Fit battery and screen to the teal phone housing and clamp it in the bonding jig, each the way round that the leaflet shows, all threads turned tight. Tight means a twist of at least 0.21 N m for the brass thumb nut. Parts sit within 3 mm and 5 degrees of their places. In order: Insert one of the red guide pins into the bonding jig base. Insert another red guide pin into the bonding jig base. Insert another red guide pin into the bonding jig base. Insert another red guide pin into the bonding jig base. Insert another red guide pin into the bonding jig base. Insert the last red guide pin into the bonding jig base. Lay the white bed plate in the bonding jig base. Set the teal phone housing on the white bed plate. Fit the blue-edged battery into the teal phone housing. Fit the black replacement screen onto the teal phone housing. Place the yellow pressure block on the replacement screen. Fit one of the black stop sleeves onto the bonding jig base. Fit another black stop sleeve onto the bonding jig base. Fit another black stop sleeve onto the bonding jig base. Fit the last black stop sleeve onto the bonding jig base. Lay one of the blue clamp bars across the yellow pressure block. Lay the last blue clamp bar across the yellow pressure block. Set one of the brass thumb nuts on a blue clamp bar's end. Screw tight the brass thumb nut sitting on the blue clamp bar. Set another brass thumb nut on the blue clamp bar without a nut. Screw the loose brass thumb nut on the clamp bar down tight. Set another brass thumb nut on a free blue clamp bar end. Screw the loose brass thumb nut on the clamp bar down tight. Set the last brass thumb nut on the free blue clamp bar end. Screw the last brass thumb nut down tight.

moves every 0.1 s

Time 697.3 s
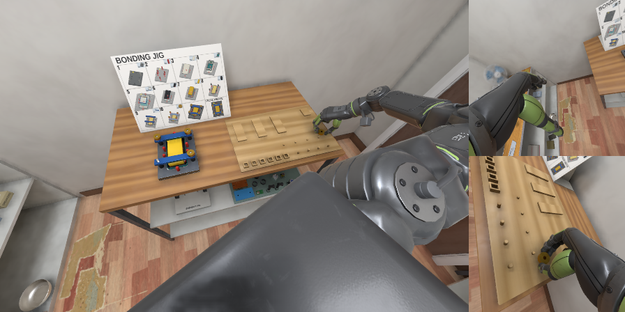C556 R596642374501600499412501548021t515528624i524565625m506564625r490540563l479539557e612560300 L369527253499600499559500419096t515512623i521394624m504394625r487393622l472396602e378532179 E463556

R479477494500496500500r500500497
R463480489500493500500i499494498r500500497
R453485487500490500500t501512497i499493498r500500497l500500498
R448489486500489500500t501514496i499492498m500494498l500500498
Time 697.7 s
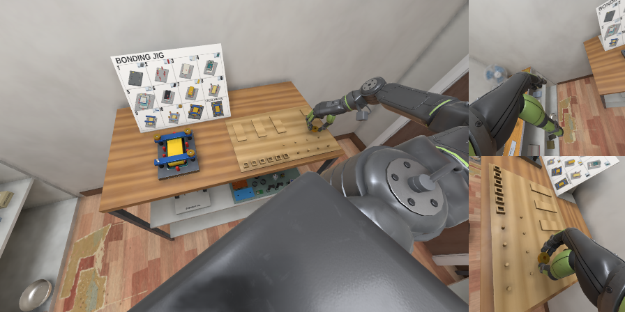C556 R583633371501600500408501539021t515528624i524564625m506564625r490540560l479540554e614558297 L369527253499600499559500419096t515512623i521394624m504394625r487393622l472396602e378532179 E463556

R446492486500488500500r500501497l500500498
R446494486500488500500l500501498
R446494486500488501500m499493497
R447494485500488501500r499501499
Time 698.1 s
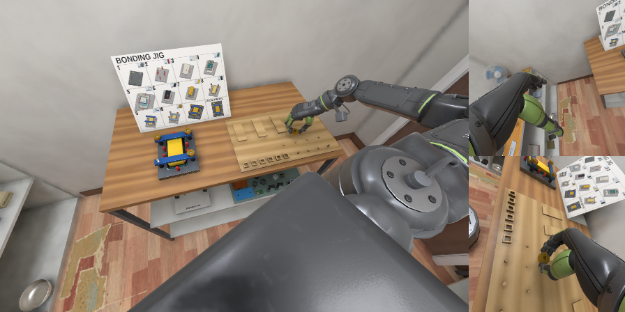C556 R562630366502600500403501524020t515529624i524564625m507564625r490541557l479541552e612555301 L369528253499600499559500419096t515512623i521394624m504394625r487393622l472396602e379532179 E463556

R447494486500488500500
R447494485500488500500
R447494485500488500500m500494498r500502499l500501500
R447494486500488501500
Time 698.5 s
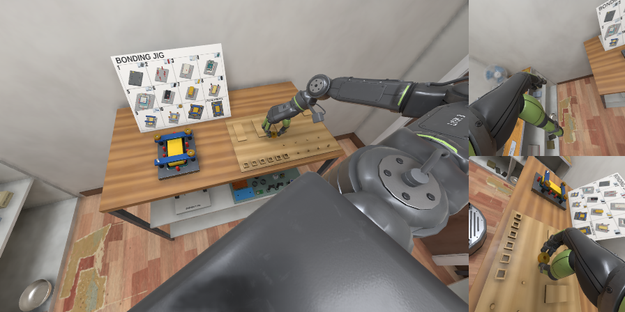C556 R536628359502600500400502504020t515529624i524564625m506563625r490542556l478541551e607553311 L369528253499600499559500419096t515512623i521394624m504394625r487393622l472396602e379532179 E463556

R447494486500488501500
R447494485500488500500
R447494485500488500500
R448494485500488500500e466493533 Le500500501
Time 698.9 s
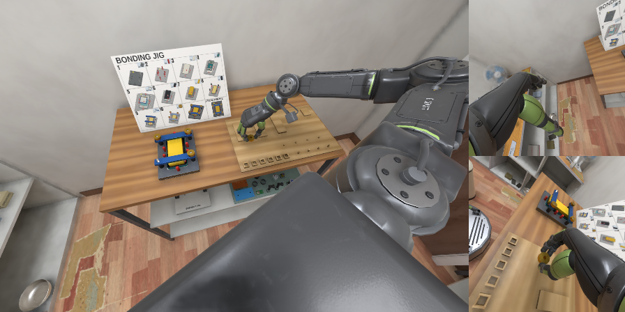C556 R513626353501600501401501485020t515529624i524564625m506563625r490543556l478542551e596552324 L369528253499600499559500419096t515512623i521394624m504394625r487393622l472396602e379532179 E463556

R448494485500488500500
R447493486500489501500
R448494485500489501500
R448494485500488501500
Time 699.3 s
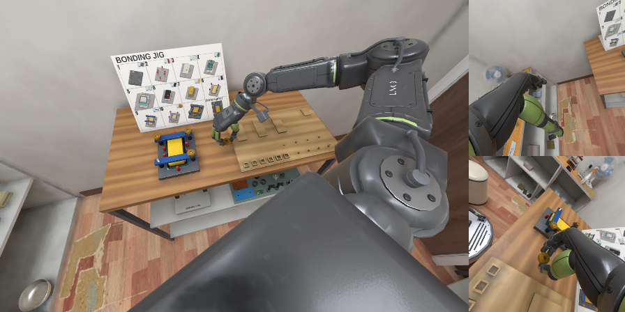C557 R493624348501600500404501471020t515529624i524564625m506563625r490543556l478542551e578549338 L369527253499600499559500419096t515512623i521394624m504394625r487393622l472396602e379532179 E463556

R448494485500488501500e448496522
R448494485500488500500e448494518
R448493486501488500500e447499514
R448493485500488501500e445503510
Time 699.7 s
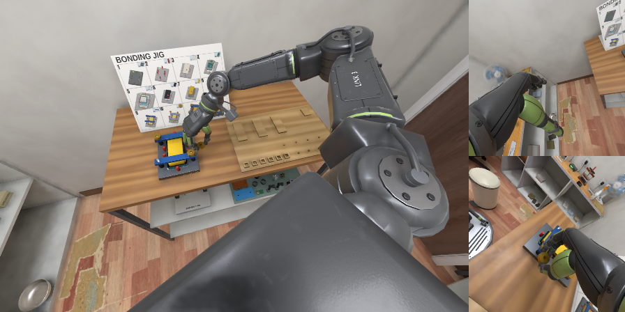C557 R467621342501600501413502451020t515529624i524564625m506563625r490543556l478542551e556547346 L369527253499600499559500419096t515512623i521394624m504394625r487393622l472396602e379532179 E463556

R448494485500488501500e444503506
R449495486500488501500e443505502
R451496486500489501500e446505497
R454499487500490501500
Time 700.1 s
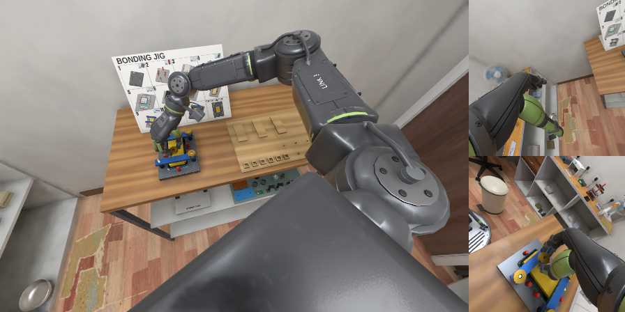C556 R447621337501600500421501438020t515529624i524564625m506563625r490543556l478542551e532550346 L369528253499600499559500419096t515512623i521394624m504394625r487393622l472396602e379533178 E463556

R462502489500492500500i498491498
R471504491500495500500
R484509495501498501500
R495511499
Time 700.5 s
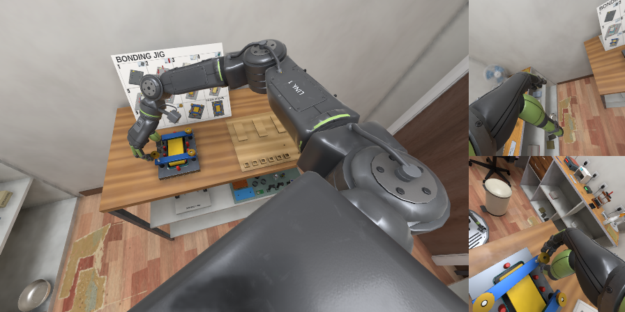C556 R432622332501600500428501430020t515529624i523564626m506563625r490543556l478542551e517553343 L369527253500600500559500419096t515512623i521394624m504394625r487393622l472396602e380532179 E463556

R501507501
R502502500
hold
hold
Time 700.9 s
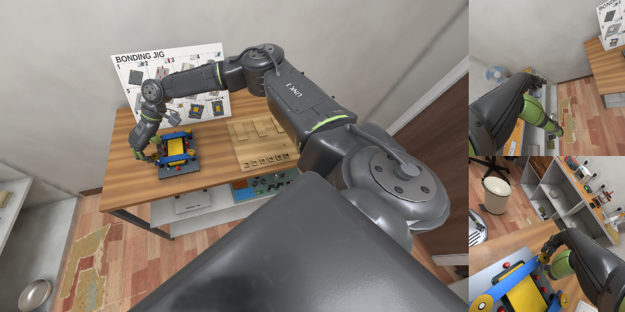C557 R431624332500600501428501430020t515529624i523564626m506563625r490543556l478542551e517555343 L369527253499600499559500419096t515512623i521394624m504394625r487393622l472396602e379532179 E463556

hold
hold
R502498500
R503498501
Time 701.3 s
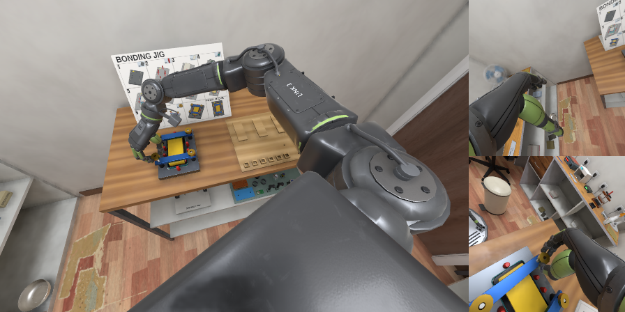C556 R431624332500600501428501431020t515529624i523564626m506563625r490543556l478542551e517555343 L369527253500600500559500419096t515512623i521394624m504394625r487393622l472396602e380532179 E463556

hold
hold
R502499499
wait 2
R502501499
R502503498
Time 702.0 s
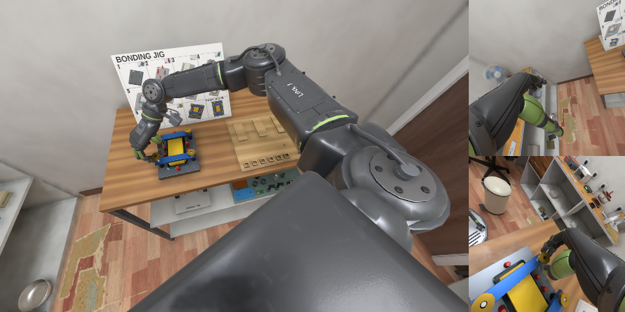C556 R432624333500600501428501431020t515529624i523564626m506563625r490543556l478542551e518555343 L369527253500600500559500419096t515512623i521394624m504394625r487393622l472396602e380532179 E463556

R502503499i499490496
R501502499
R501502499
hold
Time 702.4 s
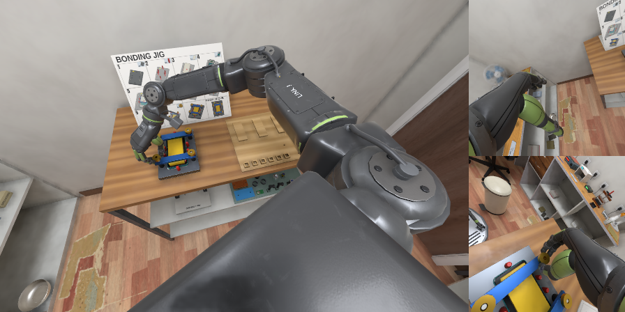C556 R432626332500600501428501431020t514528624i524563625m506563625r490543556l478542551e518556343 L369527253500600500559500419096t515512623i521394624m504394625r487393622l472396602e380532179 E463556

R501501500
R501502500
R502502500
R502502500
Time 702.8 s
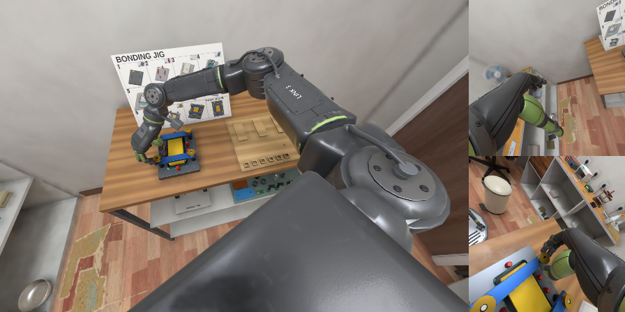C556 R432627332500600501428501431020t514528624i524563625m506563625r490543556l478542551e517556343 L369527253500600500559500419096t515512623i521394624m504394625r487393622l472396602e380532179 E463556

hold
R501501500
hold
R502501500
R502499500
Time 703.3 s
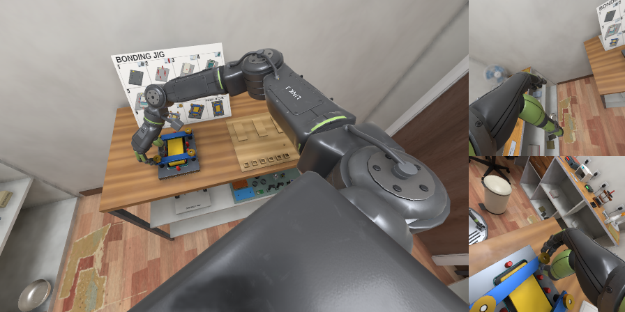C556 R432628332500600501428501431020t514528624i524563625m506563625r490543556l478542551e517557343 L369527253500600500559500419096t515512623i521394624m504394625r487393622l472396602e379532179 E463556

hold
hold
hold
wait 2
Re499507500
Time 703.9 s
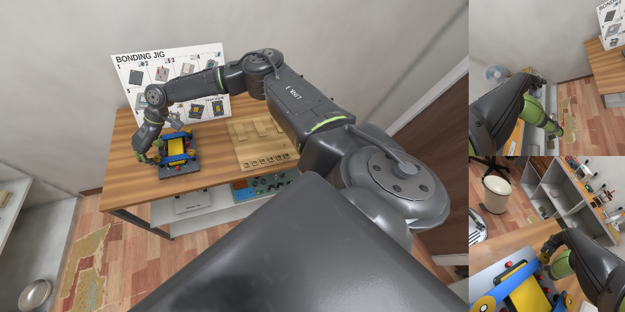C556 R432628332500600501428501431020t514528624i524563625m506563625r490543556l478542551e517557343 L369527253500600500559500419096t515512623i521394624m504394625r487393622l472396602e380532179 E463556

R501499499499499500500e502517498
Re502521498
R501499500500500500500e503522497
Re503525496
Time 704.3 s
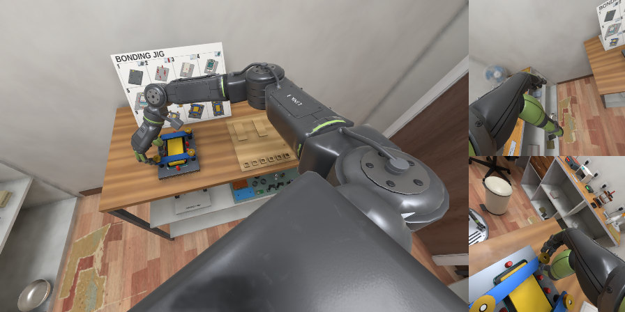C557 R432628332501600501428501430020t514528624i524563625m506563625r490543556l478542551e519565343 L369527253500600499559500419096t515512623i521394624m504394625r487393622l472396602e380532179 E463556

Re503525494
Re501524493
Re500524492
Re499524491
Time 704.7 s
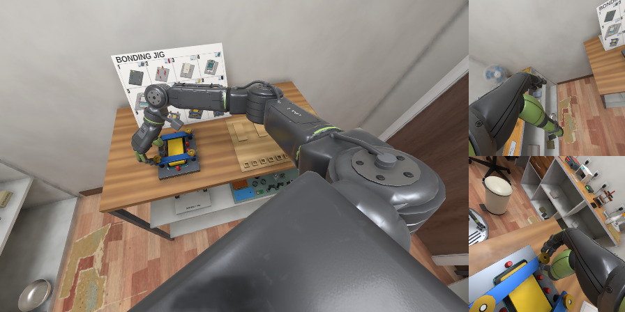C556 R432628332501600501429501430020t514528624i524563625m506563625r490543556l478542551e520575340 L369527253500600500559500419096t515512623i521394624m504394625r487393622l472396602e380532179 E463556

Re498524490
R502499500500509500500e505520493
R502499500500528500500t503514497m500495499
R502499500500543500500e527513500
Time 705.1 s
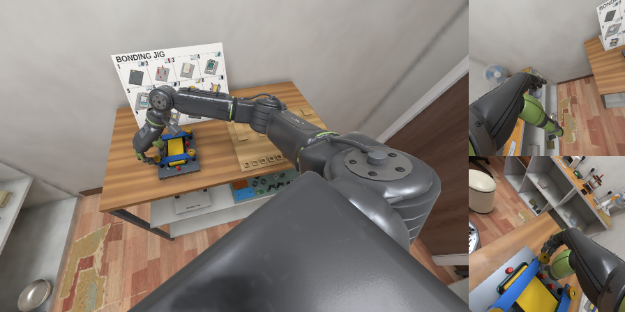C556 R432628332501600501412501452020t514528624i524563625m506563626r490543556l478542551e523584338 L369527253500600500559500419096t515512623i521394624m504394625r487393622l472396602e380532179 E463556

R502499500500547501500e522520494
R501500500500547501500e511533484
R501500500500550500500e500536478
R501500500500551500500
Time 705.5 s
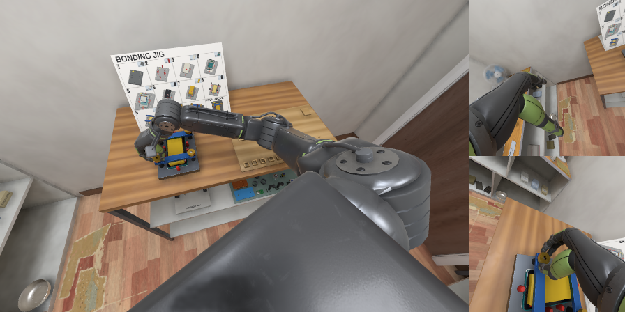C556 R432628332501600500402501522020t514528625i524563625m506563626r490543556l478542551e529596332 L369527253500600499559500419096t515512623i521394624m504394625r487393622l472396602e379532179 E463556

R501499501500534500500
R501499500500513500500
hold
hold
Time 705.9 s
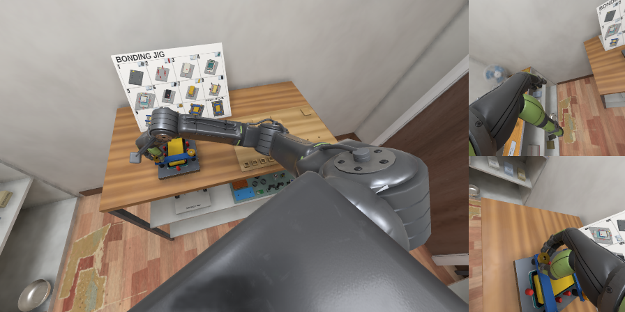C556 R432628332500600500409500542020t515528625i524563625m506563626r490543556l478542551e527599329 L369527253500600500559500419096t515512623i521394624m504394625r487393622l472396602e379532179 E463556

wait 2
Rt501508498i499495499m500497499
Rt500501500i500499500m500499500
Rt500498500i500502500m500502500
Rt500496500i500504500m500504500
Rt500492500i500510500m500511500r500499502l500499501
Rt500491499i500511500m500511499r500498504l500498503
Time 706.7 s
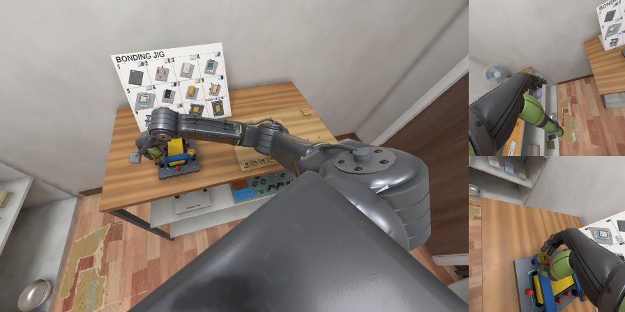C556 R432628332501600500409500541029t515524625i524568625m506568626r490543556l478542551e527599329 L369527253500600500559500419096t515512623i521394624m504394625r487393622l472396602e379532179 E463556

Rt500495499i500506500m500507499r500499503l501498506
Rr500499506l500499504
Rr500499505l500500502
Rr500499505l500500502
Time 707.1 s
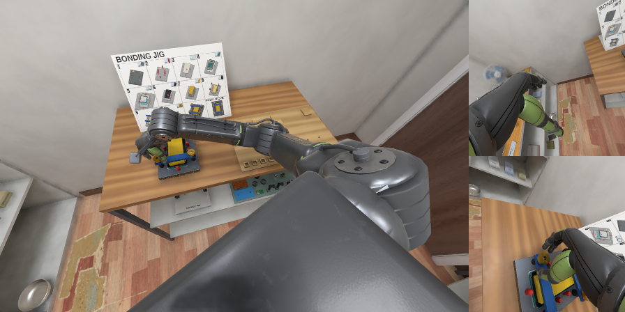C556 R432628332501600500409500541041t515519624i524574625m506575625r490541561l478540556e527599329 L369527253500600500559500419096t515512623i521394624m504394625r487393622l472396602e379532179 E463556

R503499493r500499503
R506500479r500500502
R509500479501500500500l500500501
R512500500
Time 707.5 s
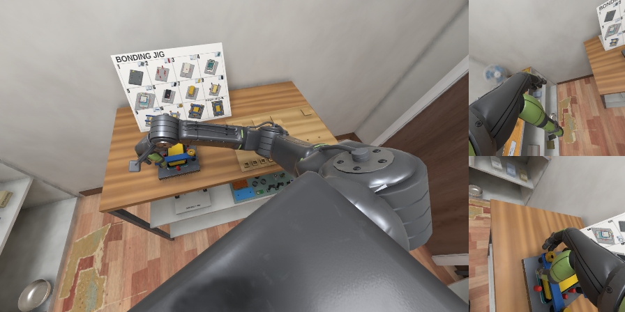C556 R433628327500600501409500541042t515519624i524574625m506577625r490540566l478540558e528601328 L369527253500600499559500419096t515512623i521394624m504394625r487393622l472396602e379532179 E463556

R515499521m500495499l501500501
R517500531m500492499
R507500529t500501501i499498500m500489499
R484500521i497492500m500495500l500499501
